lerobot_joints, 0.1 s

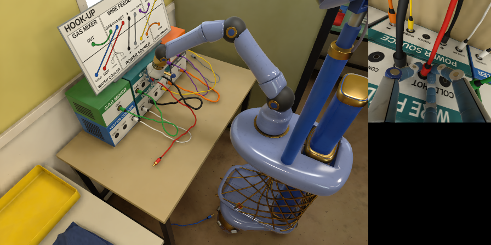R joints 10 42 27 84 -46 38 -39, 702 50 1009, 47 -9 -88, 20 98 0, 12, tips 0 -24 148, 10 5 147, -2 6 145. Torso joints 576. Base. Camera -28 849 1911, 36 -53 -76, -85 -52 -4
{"j1.pos": 10.0, "j2.pos": 41.7, "j3.pos": 27.4, "j4.pos": 84.1, "j5.pos": -46.0, "j6.pos": 37.8, "j7.pos": -39.2, "grip.pos": 8, "thumb_x.pos": 0.0, "thumb_y.pos": -24.2, "thumb_z.pos": 148.4, "index_x.pos": 9.8, "index_y.pos": 4.8, "index_z.pos": 146.6, "middle_x.pos": -2.0, "middle_y.pos": 5.8, "middle_z.pos": 144.8, "t1.pos": 575.6, "forward.pos": 0.0, "left.pos": 0.0, "turn_left.pos": 0.0}

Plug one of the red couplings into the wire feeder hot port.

{"j1.pos": 9.9, "j2.pos": 42.1, "j3.pos": 27.4, "j4.pos": 83.4, "j5.pos": -46.2, "j6.pos": 37.8, "j7.pos": -39.5, "grip.pos": 17, "thumb_x.pos": 0.0, "thumb_y.pos": -34.2, "thumb_z.pos": 143.4, "index_x.pos": 10.4, "index_y.pos": 6.0, "index_z.pos": 146.9, "middle_x.pos": -16.0, "middle_y.pos": 5.8, "middle_z.pos": 146.8, "t1.pos": 575.7, "forward.pos": 0.0, "left.pos": 0.0, "turn_left.pos": 0.0}
